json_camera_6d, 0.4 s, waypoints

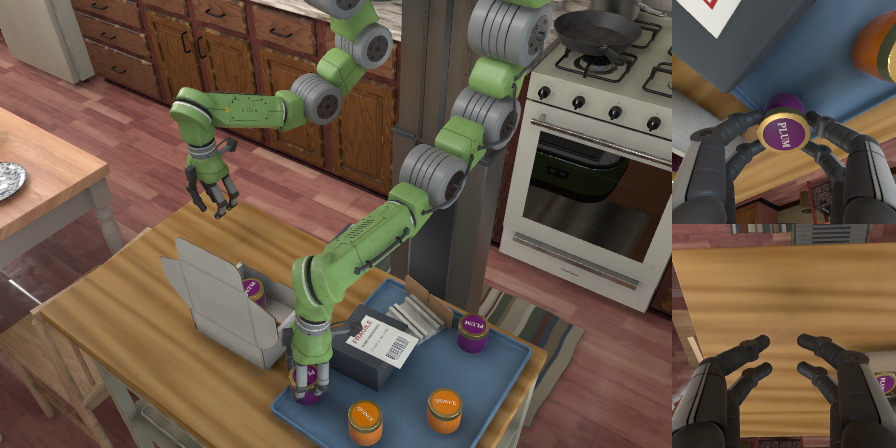R -274 -42 1388, 5 74 67, 80 37 -47, 30, tips 18 -23 146, 18 23 146, -18 23 147, -18 -23 147. L -58 279 1111, -13 76 63, 22 64 -73, 45, tips 19 31 146, 18 -30 146, -18 -27 146, -18 28 146. Base. Camera 1004, -4 -75 -67
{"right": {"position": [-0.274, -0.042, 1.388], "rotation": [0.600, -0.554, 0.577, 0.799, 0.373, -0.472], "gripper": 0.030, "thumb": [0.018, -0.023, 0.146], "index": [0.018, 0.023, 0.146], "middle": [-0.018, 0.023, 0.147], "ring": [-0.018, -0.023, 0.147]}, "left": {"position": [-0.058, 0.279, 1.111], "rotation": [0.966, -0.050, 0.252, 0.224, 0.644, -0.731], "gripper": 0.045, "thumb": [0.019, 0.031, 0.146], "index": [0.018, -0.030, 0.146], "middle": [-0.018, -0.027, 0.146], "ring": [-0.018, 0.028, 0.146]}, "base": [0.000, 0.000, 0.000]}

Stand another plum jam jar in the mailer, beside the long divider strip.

{"right": {"position": [-0.274, -0.042, 1.388], "rotation": [0.600, -0.553, 0.577, 0.799, 0.373, -0.473], "gripper": 0.030, "thumb": [0.018, -0.023, 0.146], "index": [0.018, 0.023, 0.146], "middle": [-0.018, 0.023, 0.146], "ring": [-0.018, -0.023, 0.146]}, "left": {"position": [-0.061, 0.216, 1.082], "rotation": [0.945, -0.107, 0.310, 0.308, 0.618, -0.724], "gripper": 0.030, "thumb": [0.018, 0.014, 0.141], "index": [0.018, -0.007, 0.139], "middle": [-0.018, -0.007, 0.140], "ring": [-0.018, 0.007, 0.139]}, "base": [0.000, 0.000, 0.000]}
